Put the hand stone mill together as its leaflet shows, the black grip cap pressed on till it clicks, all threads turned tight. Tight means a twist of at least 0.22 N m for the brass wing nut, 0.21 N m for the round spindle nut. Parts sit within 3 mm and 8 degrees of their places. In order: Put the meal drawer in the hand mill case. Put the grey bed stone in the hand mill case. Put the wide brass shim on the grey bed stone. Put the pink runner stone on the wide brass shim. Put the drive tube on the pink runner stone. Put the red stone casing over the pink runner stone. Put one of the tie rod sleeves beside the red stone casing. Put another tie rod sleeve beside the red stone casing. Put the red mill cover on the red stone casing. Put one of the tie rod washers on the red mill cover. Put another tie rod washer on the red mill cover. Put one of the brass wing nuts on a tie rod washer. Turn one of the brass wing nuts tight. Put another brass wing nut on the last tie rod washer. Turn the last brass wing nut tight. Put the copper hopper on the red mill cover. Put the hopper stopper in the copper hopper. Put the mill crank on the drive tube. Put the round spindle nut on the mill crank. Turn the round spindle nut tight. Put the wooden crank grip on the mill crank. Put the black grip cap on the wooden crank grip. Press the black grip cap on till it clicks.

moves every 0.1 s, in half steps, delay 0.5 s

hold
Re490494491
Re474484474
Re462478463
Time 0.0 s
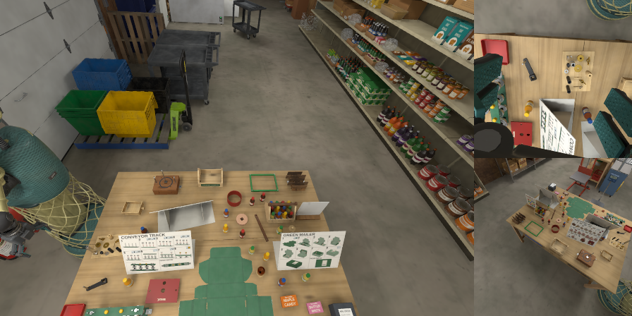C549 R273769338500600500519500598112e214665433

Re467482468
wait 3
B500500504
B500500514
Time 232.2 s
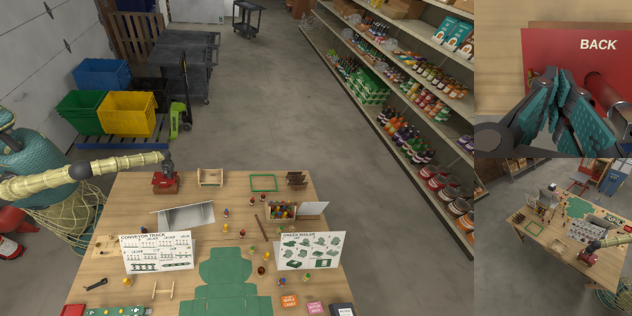C549 R388838496500600499403500523023e298741426

hold
R501502498500500500494
R500516500e503512495
R499526502500500500466e505520495
R499518502
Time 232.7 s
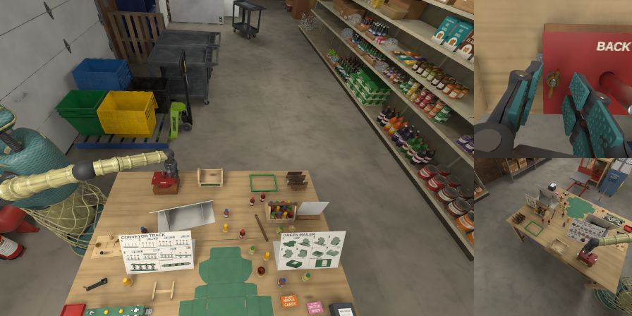C549 R394837494499600500403500523036e299745428

R500506500
hold
R500500500501508498500
R500500500500544500500
R500500500500582500500
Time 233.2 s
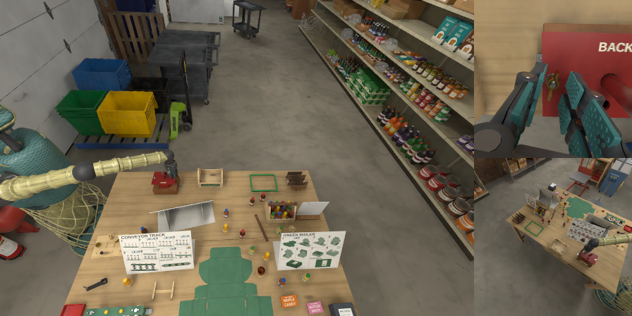C549 R394840494500600500403500523006e300747428

R500500500498602499500
R500500500498606499500e492484523
R500500500498606499500
R501500498498606499500
R501500498498606499500
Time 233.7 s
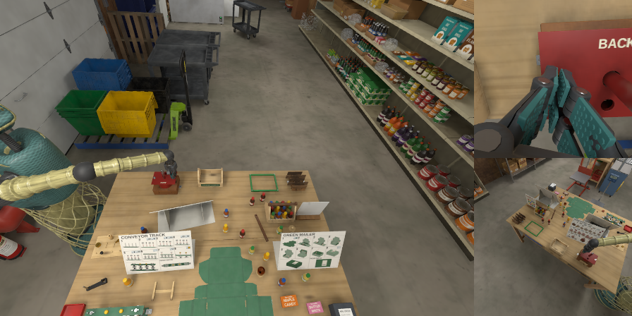C549 R393840494500600500407500536003e300746428

R501500498498604499500e493490525
R501500498500600500500
R501500498500596500500e498498508
R501500498498592499500e501502504
R501500498498592499500e502502499
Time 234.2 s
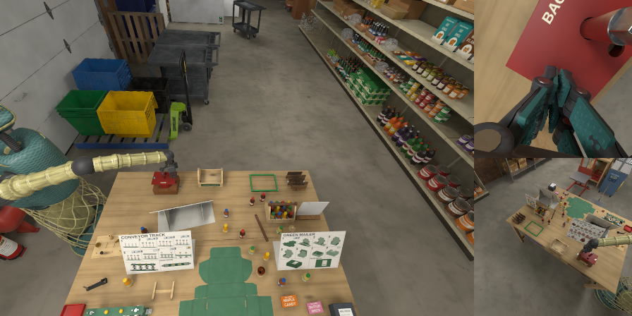C549 R393840494500600500478500597003e297741435

R501500498500592500500
R501500498500592500500e499500502
R501500498498588499500e501502498
R501500498498572499500e503504490
R501500498498556499500e506510485
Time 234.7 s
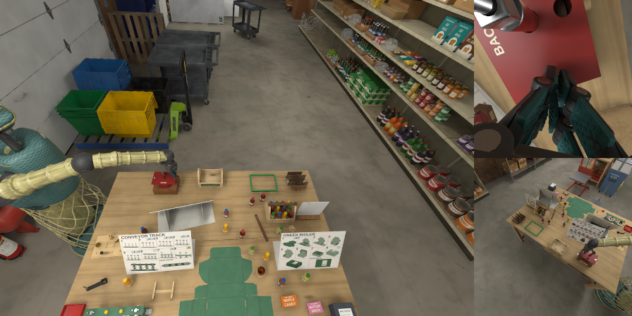C549 R393840495500600500564500577003e296740439

R501498498498548499500e504508485
R501498498500544500500
R501498498500528500500
hold
hold
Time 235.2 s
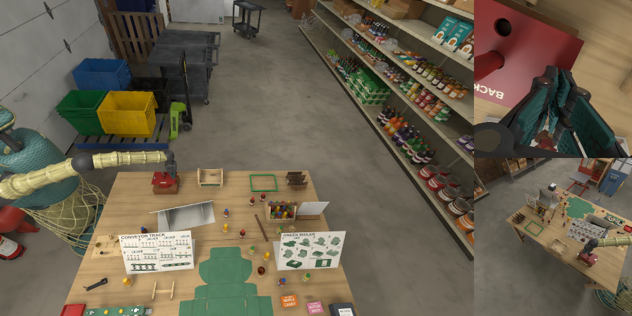C549 R393840495500600500600500508003e296740438

R501498498500504500518
hold
hold
hold
hold
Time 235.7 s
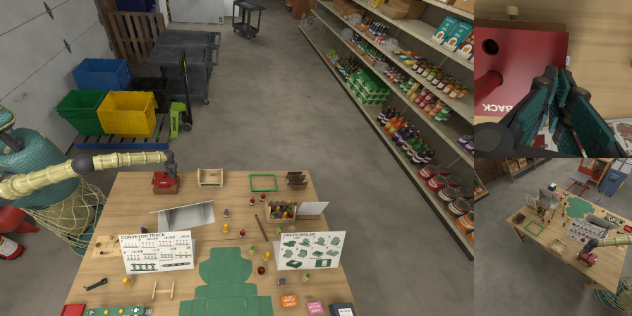C549 R393840495500600500598500481003e297741436

hold
hold
hold
hold
R498498499
R498482499
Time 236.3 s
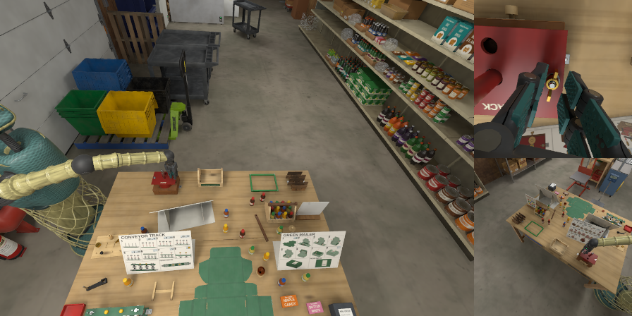C549 R394840494500600500598500479024e297741436

R499464498500498500500
R491458487500490500500
R479466472500480500494
R466482448500466500500
R452498429500452500500e490448419
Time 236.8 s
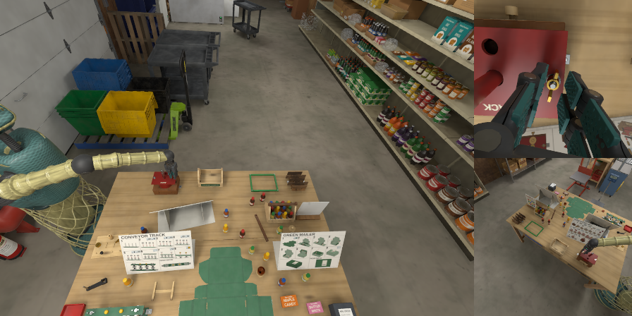C549 R393840494500600500598500479024e297741436

R446510422500444500500e488454406
R444514421499442502500e487462408
R444516421499444502500e487470410
R444516421499444502500e483474407
R444516421499442502500e483482409
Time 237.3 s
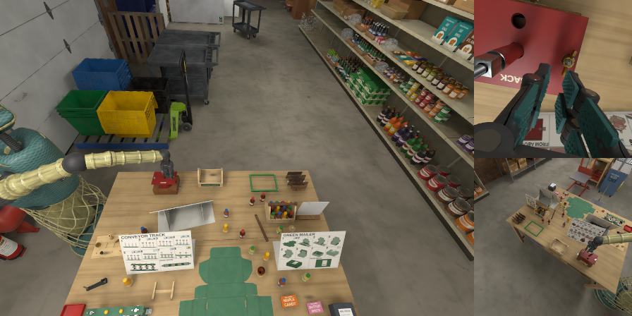C549 R387832484500600500600500504018e293727424

R445516419501442502500e481486408
R444516421501444502500e479490408
R444516421499444502500e477494409
R446516422499444502500e476498411
R446516422499444502500e472502410
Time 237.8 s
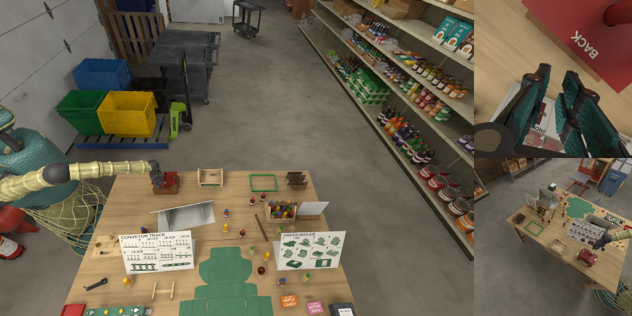C549 R372836463501600500584500555018e289719399

R444516421500444500500e470504411
R444518421500444500500e467506413
R444516421499444502500e465508414
R444516421499444502500e463512414
R446518422499444502500e458514415
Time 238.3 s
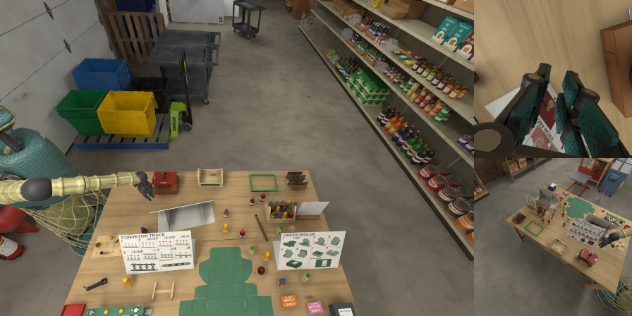C549 R358841443500600500549500587018e284717380

R446516422499444502500e456516418
R444516421500442500500e452518417
R444516421500442500500e447516418
R444518421498444499500e446520422
R444518421498444501500e443522425
